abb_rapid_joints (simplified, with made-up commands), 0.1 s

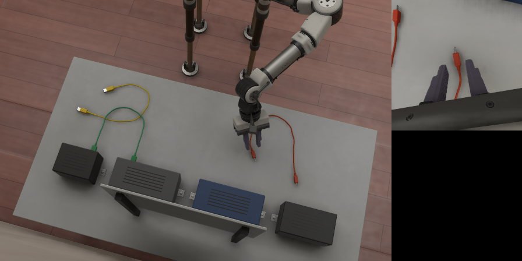R joints -75 104 96 118 114 66 -77, 770 169 52, 52 22 -83, 41 -91 2, 29. Torso joints 541. Base. Camera 1203 46 1509, -30 -5 -95, -15 99 -1
MoveAbsJ [-74.7,103.7,96.0,118.0,114.3,66.0,-77.0], v10, fine, tool0;
g_MoveTo 29.2;
Set_torso [540.9];
Set_base [0.0,0.0,0.0];

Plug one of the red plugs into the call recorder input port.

MoveAbsJ [-73.3,101.3,98.9,115.5,117.5,64.5,-77.0], v200, fine, tool0;
g_MoveTo 26.3;
